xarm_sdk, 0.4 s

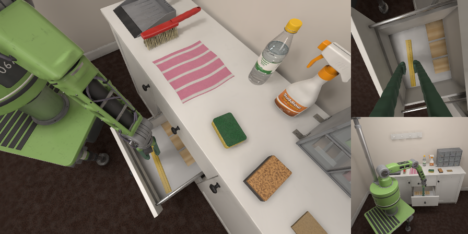R 642 -112 490, -2 0 -100, 79 61 -1, 29. Camera 806 -253 1271, -10 42 -90, 98 21 -1
arm.set_servo_cartesian([641.7, -111.8, 490.5, -179.1, -0.7, 127.5])
arm.set_gripper_position(173)

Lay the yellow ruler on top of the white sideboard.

arm.set_servo_cartesian([640.6, -110.7, 400.5, -179.5, -0.3, 126.4])
